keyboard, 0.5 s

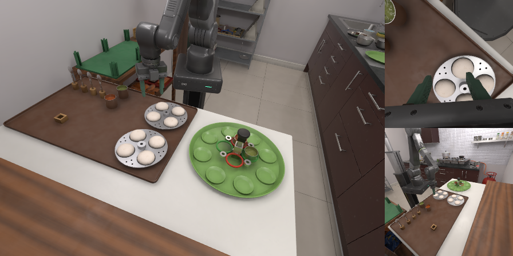R -120 458 705, 1 100 -1, 92 -1 39, 64. Base. Camera 552, 7 67 74, 100 -10 0

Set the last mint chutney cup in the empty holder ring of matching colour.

> a107 f6 w57 q12
